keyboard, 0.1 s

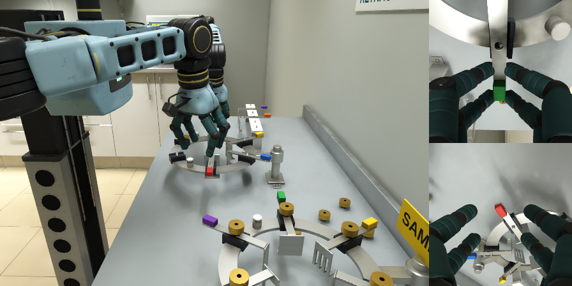R -29 254 601, 8 99 13, -84 0 54, 49, tips 19 -32 131, 19 33 131, -19 32 131, -19 -32 131. L -1 318 939, 1 97 24, -100 1 3, 7, tips 19 10 130, 19 -13 131, -19 -12 131, -19 11 130. Base. Camera 452, 0 39 92, 100 0 0

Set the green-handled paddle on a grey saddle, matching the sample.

L> f1 w2 e1 x7
